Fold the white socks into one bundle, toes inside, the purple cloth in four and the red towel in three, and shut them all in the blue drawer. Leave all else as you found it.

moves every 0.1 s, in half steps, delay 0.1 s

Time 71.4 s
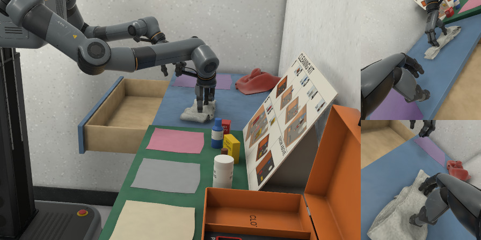C521 R526633617500600497519503598066t517504623i527589625m506586624r487541567e440579571 L499619681515598491418518555045t517484624i526422624m506422624r487459567e396592741

Rt500506500i500496500m500495500
Rt500506500i499494500m500495500
Rt500506500i500495500m500495500
Rt501507500i500495500m500495500
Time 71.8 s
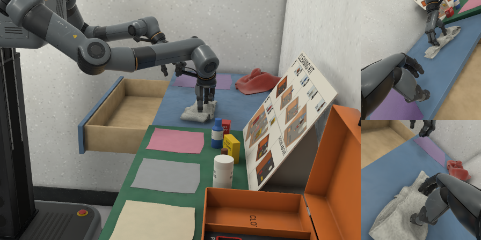C521 R526633617500600497519503598058t516507623i527584625m506580625r487541567e440579571 L499619681515598491418518555045t517484624i526422624m506422624r487459567e396592741

Ri499495500m500495500
Rt501506500i500495500m500495500
Rt501506500i500495500m500495500
Ri500495500m500495500
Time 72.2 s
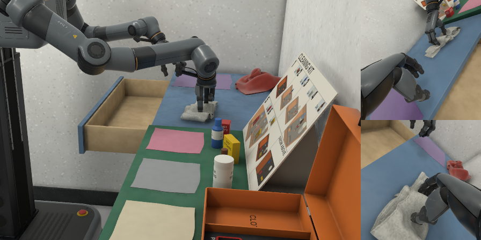C521 R526633616500600497519503598050t516510623i527580625m506575625r487541567e440579571 L499619681515598491418518555045t517484624i526422624m506422624r487459567e396592741

Rt500506501i500495500m500495500
Rt500506501i500495500m500495500
Rt500506500i500495500m500495500
Ri500495500m500495500
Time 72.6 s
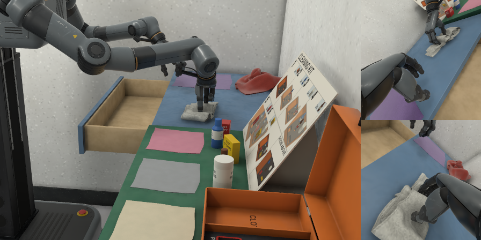C521 R526633616500600496519504598043t516512624i526575625m506569625r487541567e440579571 L499619681515598491418518555045t517484624i526422624m506422624r487459567e396592741

Rt501506500i500495500m500495500
Rt501506500i500495500m500495500
Rt501506500i500495500m500495500
Rt501507500i500495500m500495500
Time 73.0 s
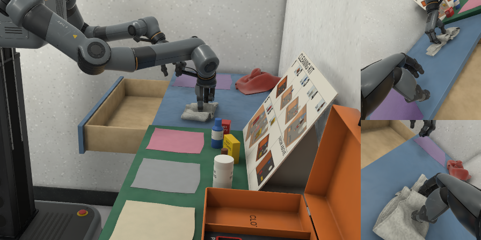C521 R526633616500600496519504598035t516514624i526569625m506563625r487541567e440579571 L499619681515598491418518555045t517484624i526422624m506422624r487459567e396592741

Ri500495500m500495500
Rt500507500i500495500m500495500
Rt500507500i500495500m500495500
Rt501502500i500495500m500494500
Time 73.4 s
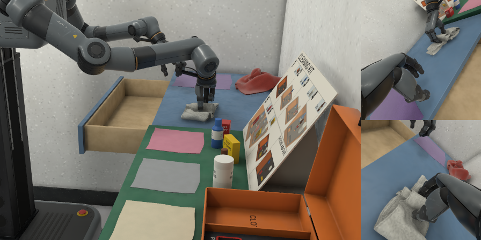C521 R526633616500600496519504598027t516517624i525564625m506557625r487541567e440578571 L499619681515598491418518555045t517484624i526422624m506422624r487459567e396592741

Ri500495500m500494500
Ri499495500m500494500
Ri499494500m500494500
Ri499494500
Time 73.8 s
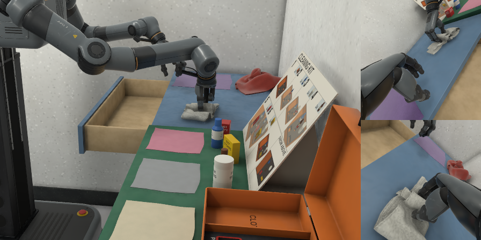C521 R526633617500600496519504598022t516516624i524558625m506551625r487541567e440578571 L499619681515598491418518555045t517484624i526422624m506422624r487459567e396592741

Ri499494500
Ri499493500m500498499
Ri499493499
Rt501515498i500494497m500495497
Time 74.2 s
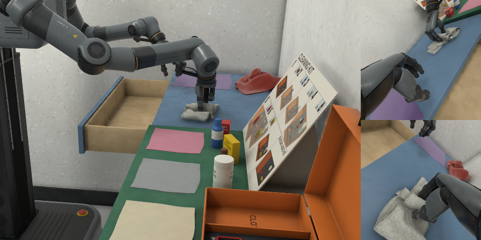C521 R526633617500600496519504598017t516516624i524552625m506548625r487541567e440578571 L499619681515598491418518555045t517484624i526422624m506422624r487459567e396592741

Rt502528494i499489495m500490494r500500497
Rt504539489i499486493m500485491
Rt504538488i499484493m500485491r500500497
Rr500500497
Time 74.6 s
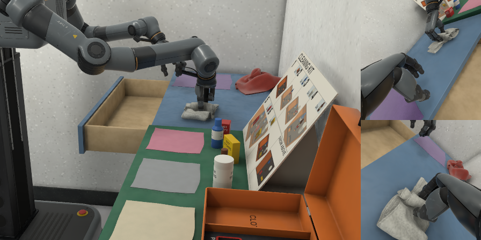C521 R526633616500600496519504598008t516523623i524549624m506546624r487541564e440578571 L499619681515598491418518555045t517484624i526422624m506422624r487459567e396592741

Rt505536487i499483492r500500497
Rt505537487i499482492m500485490r500500497
Rr500500497
Rt505538487
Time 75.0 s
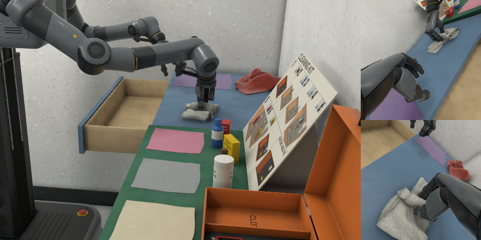C521 R526633616500600496519504598008t516523623i524548624m506547625r487541560e440579571 L499619681515598491418518555045t517484624i526422624m506422624r487459567e396592741

Rt505539486r500501497
hold
hold
R500506500r500501499
R500498500
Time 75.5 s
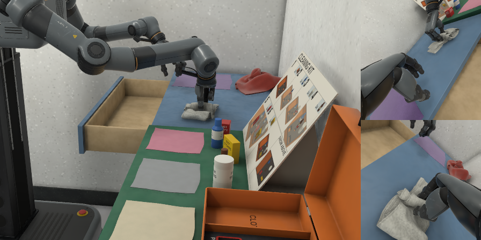C521 R526633616500600496519504598008t515523623i524548624m506547625r487542557e440579571 L499619681515598491418518555045t517484624i526422624m506422624r487459567e396592741

R499484498
R499468498
R499466498
R500474500
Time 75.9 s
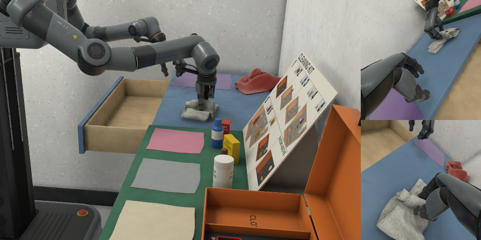C521 R526629616500600497519503598007t515523623i524548624m506547625r486542557e440578569 L500619681515598491418517555045t517484624i526422624m506422624r487459567e396592741

R500486500
hold
R500498500
hold
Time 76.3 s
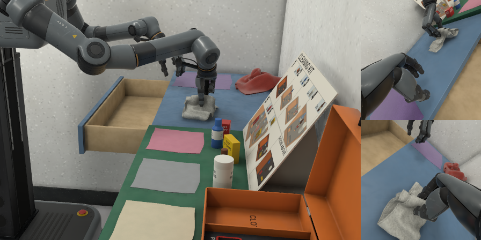C521 R526626616500600497519503598007t515523623i524548624m506547625r486542557e440578569 L500619681515598491418517555045t517484624i526422624m506422624r487459567e396592741

hold
R497490499500506500500
R496480499500512500500
R493464498502520499500
